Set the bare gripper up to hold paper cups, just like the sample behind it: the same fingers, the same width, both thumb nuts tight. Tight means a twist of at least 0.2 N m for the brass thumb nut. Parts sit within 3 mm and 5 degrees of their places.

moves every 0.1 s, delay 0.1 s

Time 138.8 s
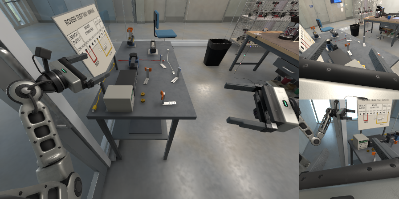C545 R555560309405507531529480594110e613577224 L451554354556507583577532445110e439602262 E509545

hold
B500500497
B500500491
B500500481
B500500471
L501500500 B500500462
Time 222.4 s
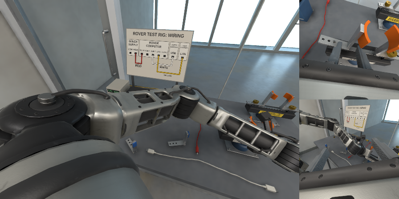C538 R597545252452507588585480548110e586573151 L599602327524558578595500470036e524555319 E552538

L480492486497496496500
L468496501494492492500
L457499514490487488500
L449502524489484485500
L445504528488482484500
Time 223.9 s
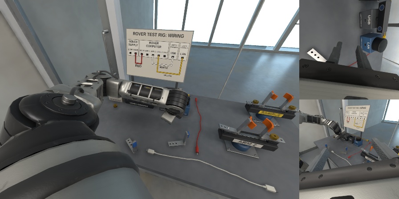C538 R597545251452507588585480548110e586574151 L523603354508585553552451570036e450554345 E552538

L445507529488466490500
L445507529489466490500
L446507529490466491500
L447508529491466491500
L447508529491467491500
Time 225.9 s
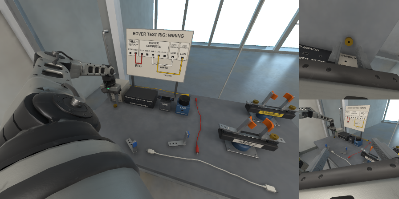C538 R597545252452507588585480548110e586573151 L442621401499600500403499526036e426536338 E552538

L500513500500503499500
L500518500499503500500
L500517500
L500515500
L500513500
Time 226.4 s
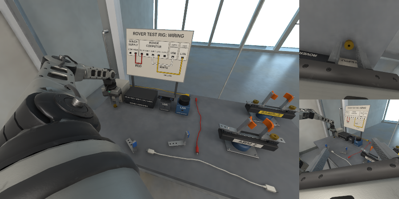C538 R597545251452507588585480548110e586573151 L442627401500600499404500530036e428539339 E552538

L500509500
hold
hold
hold
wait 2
L499500501
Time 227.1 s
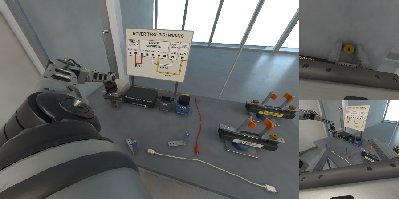C538 R597545252452507588585480548110e586573151 L442631401499600499404500530036e429542339 E552538

hold
hold
L500499500500500499464
hold
L500500500
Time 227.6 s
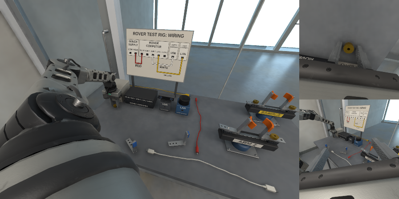C538 R597545252452507588585480548110e586573151 L442631401500600499404500530025e429542339 E552538

hold
hold
L502493499
L505483498500499500500
L515478494500496500500
L527480488500492500500
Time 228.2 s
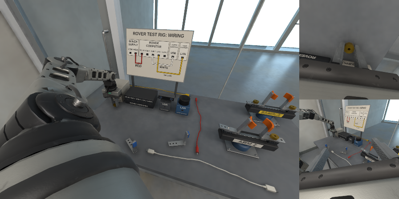C538 R597545251452507588585480548110e586573151 L443628401500600499404500529024e428539339 E552538

L539484482500488501500
L549487479500486500500
L554490477500485500500
L555490476500485500500
L554490476499484500500
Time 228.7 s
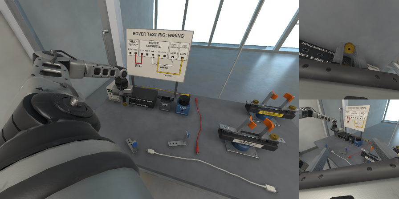C538 R597545252452507588585480548110e586573151 L465619391500600500400500507024e426535338 E552538

L554490477499484499500
L554490477500484499500
L554490476500484500500
L554491476500485500500e526514511
L555490477500485500500
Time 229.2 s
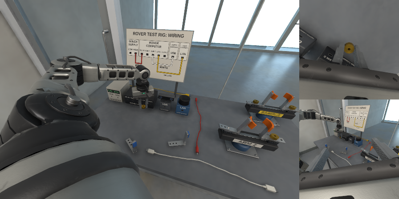C538 R597545252452507588585480548110e586573151 L495613378500600500402500478024e434543342 E552538

L554490477500484500500
L554490476500484500500
L554490476500485500500
L554490476500485499500
L554490477500484499500
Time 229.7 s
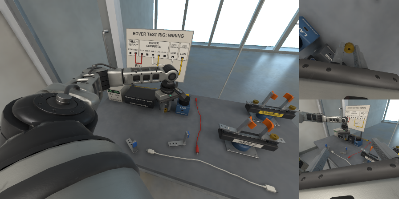C538 R597545252452507588585480548110e586573151 L525608364499600500413499451024e455551347 E552538

L554490477500484500500
L554490476500485500500e552502497
L554490476500485500500
L553489476500485500500
L554490476500485499500
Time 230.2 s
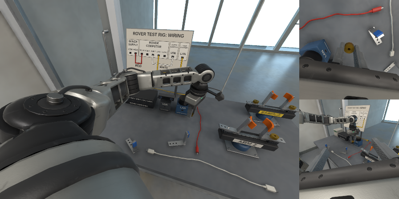C538 R597545252452507588585480548110e586573151 L554602351500600499431499428024e483554346 E552538

L553490477501485499500
L552490477501485500500
L546493480501487500500
L538497484500489499500
L526503490500492499500
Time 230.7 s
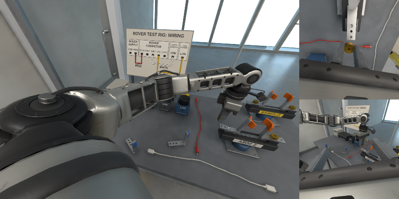C538 R597545252452507588585480548110e586573151 L582597338499600500454499411024e511551333 E552538

L514507495
L506506498
L502503499500499499500
hold
L499500500500500500500
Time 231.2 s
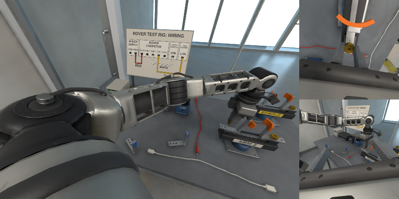C538 R597545251452507588585480548110e586573151 L590599335500600500461500408024e519551327 E552538

hold
L500502500
L500504500
L501505499
L501506499
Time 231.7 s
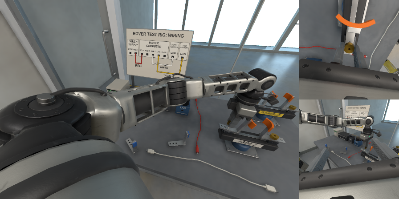C538 R597545252452507588585480548110e586573151 L590600335500600500461500408024e518551327 E552538

L500506499500500501500
L500505500
L500505500
L500506500
L500505500
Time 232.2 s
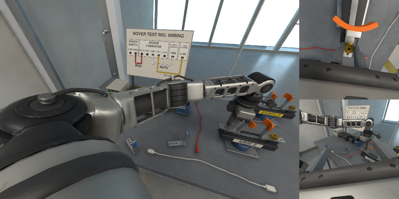C538 R597545252452507588585480548110e586573151 L590603335499600500461499408024e519552326 E552538

L500505500
L500504500
L500503500500500500500
hold
hold
L500503500500525500500e499497502
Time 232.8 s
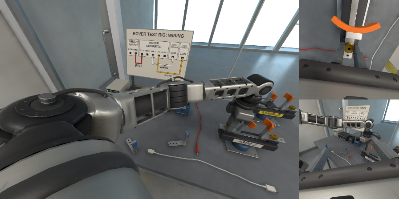C538 R597545252452507588585480548110e586573151 L590605335500600500461500408023e519553326 E552538

L500503500500550500500
L500503500500558500500
L500503500499559500500
L500503500499560500500
L500502500500560500500e499495503
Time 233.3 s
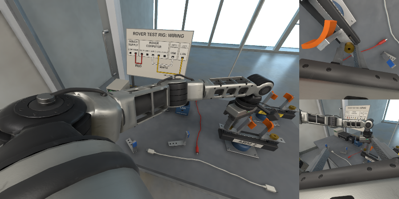C538 R597545252452507588585480548110e586573151 L590605335500600500403500475023e519551327 E552538

L500502500500560500500
L499502500499560500500
L499502500499560500500
L499502500500560501500
L499502500500559500500e501495502
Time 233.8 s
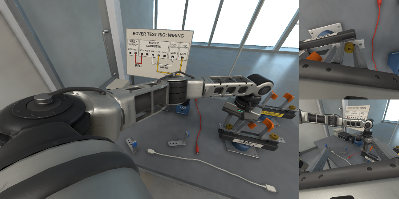C538 R597545252452507588585480548110e586573151 L590605335500600500436500577023e518550328 E552538

L499502500499559500500
L499502500500560501500
L499501501500560501500
L499501501500560501500
L499501501500559500500
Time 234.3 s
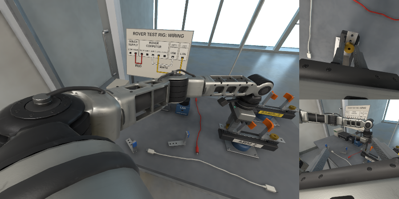C538 R597545252452507588585480548110e586573151 L590605335500600500541500591023e519548328 E552538

L499501501500559500500e500496502
L499501501500559500500
L499501501500559500500
L500501501500559501500
L500501501500559501500
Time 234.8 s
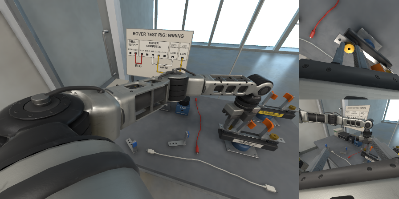C538 R597545252452507588585480548110e586573151 L590605335500600500600500503023e518547329 E552538

L500500501500559500500e500496501
L500500501500559500500
L500500501500555500500
L500500501500534500500
L500500501500512500500
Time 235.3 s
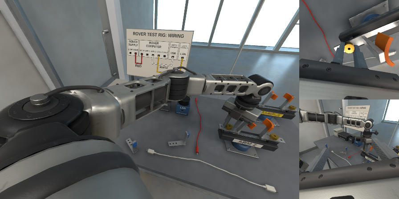C538 R597545252452507588585480548110e586573151 L590605335500600500552500415023e519546329 E552538

hold
hold
L500500501500500500510
hold
hold
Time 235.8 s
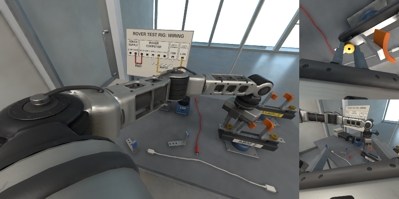C538 R597545252452507588585480548110e586573151 L590605335500600500548500412033e518546329 E552538

hold
L500500499500495500500
L500500499500475500500
L500500500500453500500e501499500
L500500500500443500500
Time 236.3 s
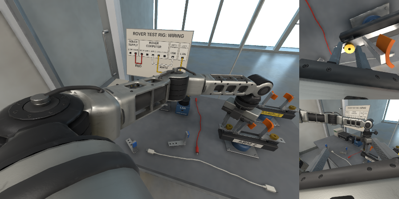C538 R597545252452507588585480548110e586573151 L590605335500600500569500428033e518546329 E552538

L500500500500441500500
L500501500500441500500
L500500500500441500500
L500500499500441500500e501500500
L500500500500441501500
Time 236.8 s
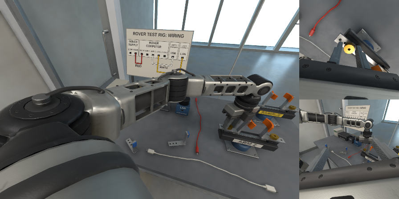C538 R597545252452507588585480548110e586573151 L590605335500600500595500530033e518547329 E552538

L500500501500441500500
L500500500501441500500
L500500500500441500500e500501500
L500500499500441500500
L500500500500440500500
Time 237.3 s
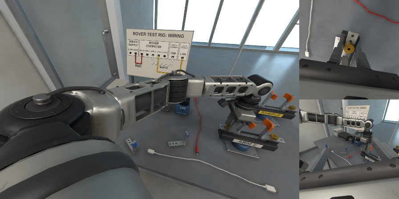C538 R597545252452507588585480548110e586573151 L590605335500600500514500599033e518548328 E552538

L500500500500441500500
L500500500500441500500
L500500500500441500500e501500500
L500500500500441500500
L500500500500441500500
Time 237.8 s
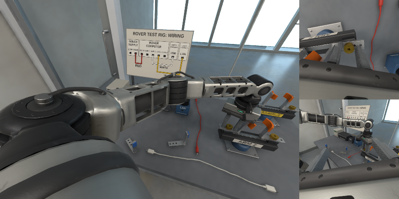C538 R597545252452507588585480548110e586573151 L590605335500600500417500556033e518550328 E552538

L499501500500441500500
L500500500500441500500
L500500500500441500500e501500500
L500500500500441501500
L500500500501441500500
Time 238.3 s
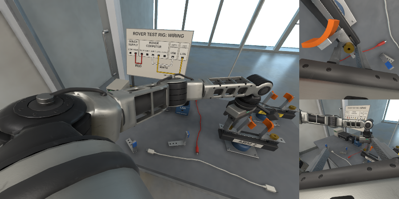C538 R597545252452507588585480548110e586573151 L590605335500600500414500450033e518551327 E552538

L500500499501445500500
L500500500500465500500
hold
hold
hold
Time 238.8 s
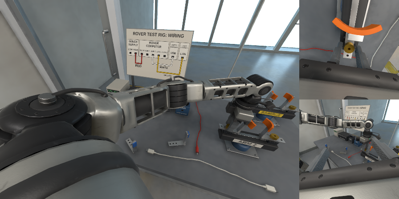C538 R597545252452507588585480548110e586573151 L590605335500600500461500408033e519553326 E552538

L500500500500500500467
hold
hold
hold
L500500500500514500500
L500500500500537500500
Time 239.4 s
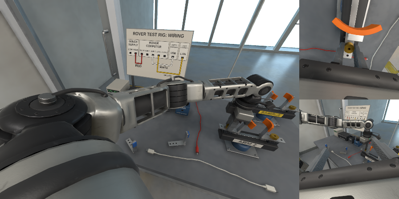C538 R597545252452507588585480548110e586573151 L590605335500600500459500409024e519553326 E552538

L500500500500553500500
L500500500500558500500e499494503
L500500500499559500500
L500500500499560500500
L500500500500560500500
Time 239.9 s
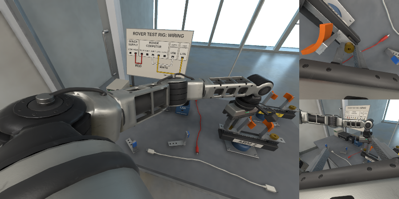C538 R597545252452507588585480548110e586573151 L590605335500600500401500487023e519551327 E552538

L500500500500559500500
L499500500499559500500
L499500500499559500500e501495502
L499500500500559500500
L499500500500559500500
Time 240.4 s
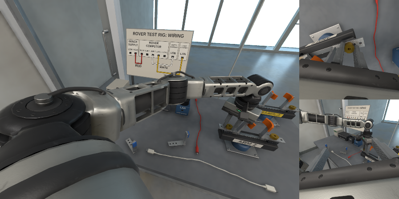C538 R597545252452507588585480548110e586573151 L590605335500600500445500584023e518549328 E552538

L499500500499559501500
L499500500500559501500
L499500500500559500500e500496502
L499500501499559500500
L499500501500559501500
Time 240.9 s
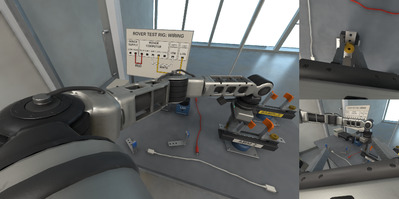C538 R597545252452507588585480548110e586573151 L590605334500600500551500586023e518548328 E552538

L499500501500559500500
L499500501500559500500e500495502
L499500501500559501500
L499500501500559500500
L500500501500559500500
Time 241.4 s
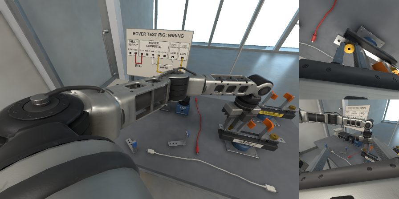C538 R597545252452507588585480548110e586573151 L590605335500600500600500492023e519546329 E552538

L500500501500559500500
L500500501500559500500
L500500501500546500500e499495501
L500500501500522500500
hold
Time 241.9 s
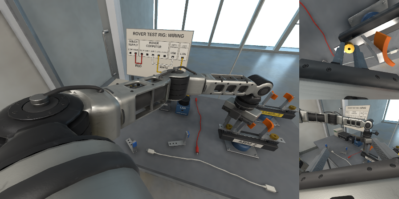C538 R597545252452507588585480548110e586573151 L590605335500600500550500413023e519546329 E552538

hold
L500500501500500500510
hold
hold
hold
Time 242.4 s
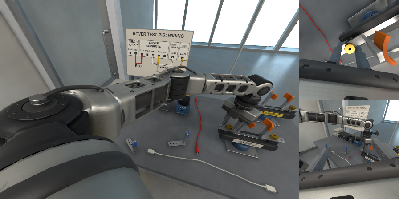C538 R597545251452507588585480548110e586573151 L590605335500600500548500412033e519545329 E552538

L500500499500496500500
L500500499500475500500
L500500500500453500500
L500500500500443500500
L500500499500441500500
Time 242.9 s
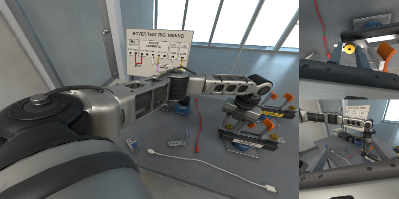C538 R597545252452507588585480548110e586573151 L590605335500600500583500444033e518546329 E552538

L500500500500441500500
L500500500500441500500e501500500
L500500500500441501500
L500500500501441501500
L500500500501440500500
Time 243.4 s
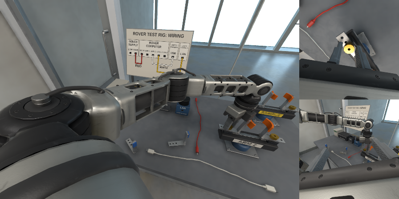C538 R597545252452507588585480548110e586573151 L590605335500600500586501550033e519547329 E552538

L500500500500441500500e500501500
L500500500500441500500
L500500500500441500500
L500501500500441500500
L500500500500441500500e500501500
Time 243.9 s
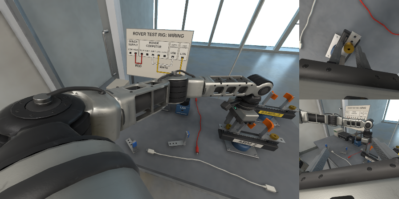C538 R597545252452507588585480548110e586573151 L590605335500600500492500600033e519548328 E552538

L500500500500441500500
L500500500501441500500
L500500500501441500500
L500500499500441500500e501502499
L500500499500441500500
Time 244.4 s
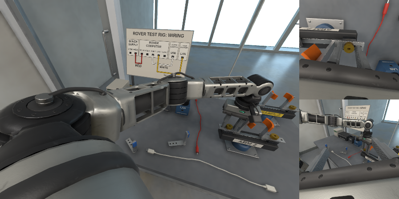C538 R597545252452507588585480548110e586573151 L590605335500600500407500536033e519550328 E552538

L500500500500441500500
L500500500500441500500
L500500500500441500500e500501500
L500500500500441500500
L500500501501445500500
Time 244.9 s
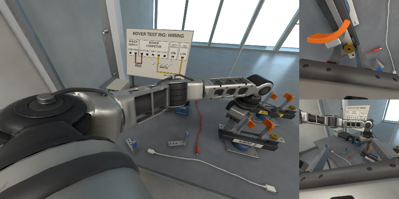C538 R597545252452507588585480548110e586573151 L590605335500600500427499432033e519551327 E552538

L500501500500465500500
L500500500
hold
hold
L500500500500500500467
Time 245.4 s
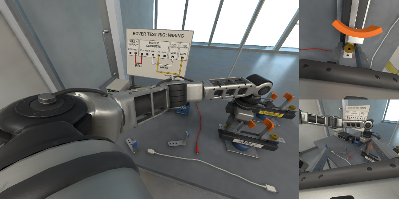C538 R597545252452507588585480548110e586573151 L590605335500600499461499408033e519553327 E552538

hold
hold
hold
L500500500501504500500
L500500500500525500500
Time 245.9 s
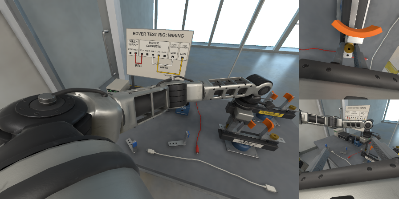C538 R597545252452507588585480548110e586573151 L590605335500600500461499408024e519553327 E552538

L500500500500547500500
L500500500500557500500
L500500500500559500500e499493503
L500500500500559500500
L500500500499559500500
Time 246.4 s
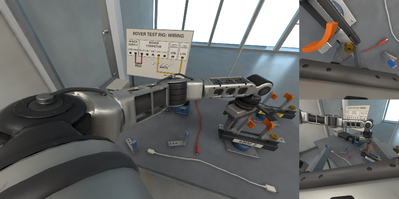C538 R597545251452507588585480548110e586573151 L590605335500600500403500476024e518551327 E552538

L500500500499559500500
L499500500500559500500
L499500500500560500500
L499500500500560501500e500494501
L499500500500559501500
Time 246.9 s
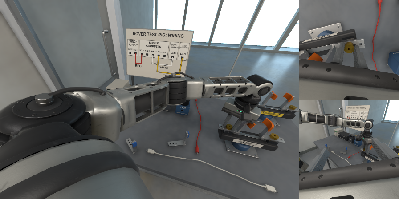C538 R597545252452507588585480548110e586573151 L590605335500600500436500577024e518550328 E552538

L499500500500559500500
L499500500500559500500
L499500500500559501500
L499500501500559501500
L499500501500559500500e500495502
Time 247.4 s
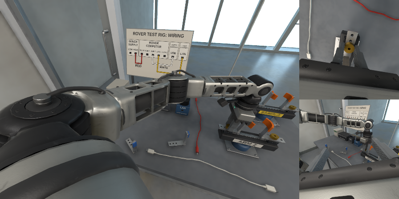C538 R597545252452507588585480548110e586573151 L590605335500600500541500591024e519548328 E552538

L499500501500559500500
L499500501500559500500
L499500501500559500500
L499500501500559500500
L500500501500559500500e500495501
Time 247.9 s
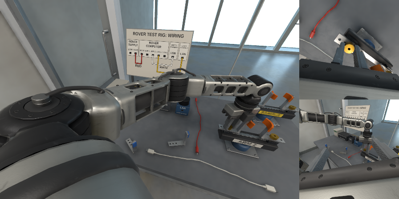C538 R597545252452507588585480548110e586573151 L590606335500600500600500503023e518547329 E552538

L500500501500559500500
L500500501500559500500
L500500501500555500500
L500500501500534500500
L500500501500512500500
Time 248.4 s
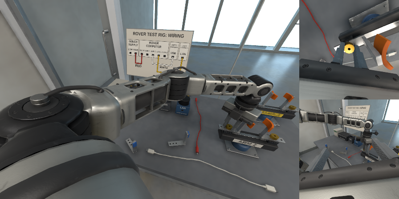C538 R597545252452507588585480548110e586573151 L590606335500600500552500415023e518546329 E552538

hold
hold
L500500501500500500510
hold
hold
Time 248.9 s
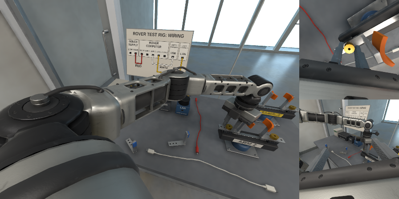C538 R597545252452507588585480548110e586573151 L590606335500600500548500412033e518546329 E552538

L500500499
L500500499499495500500
L500500500500475500500
L500500500500453500500
L500500499500443500500e502499500
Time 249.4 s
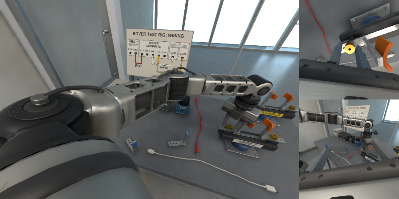C538 R597545251452507588585480548110e586573151 L590606335500600500569500428033e518546329 E552538

L500500500500441500500
L500499500500441500500
L500501500500441501500
L500500500500441501500
L500500500501441500500e500500500
